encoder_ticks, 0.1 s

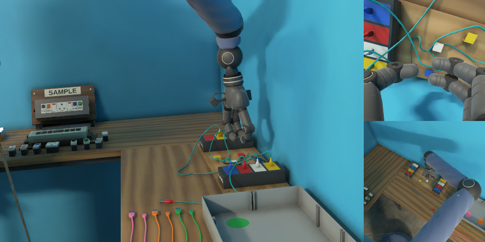R joints 88 22 -113 81 -66 -5 57, 864 -109 97, 9 -5 -99, -5 100 -5, 17, tips 0 -20 158, 15 20 159, -15 18 159. Torso joints 866. Base. Camera 340 -1481 537, 23 94 -24, 97 -25 -6
3044,2293,757,2970,1302,1994,2697,17,0,-20,158,15,20,159,-15,18,159,866,0,0,2048

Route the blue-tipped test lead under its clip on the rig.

3069,2283,712,2975,1329,2022,2417,18,0,-21,159,15,20,160,-15,19,161,866,0,0,2048
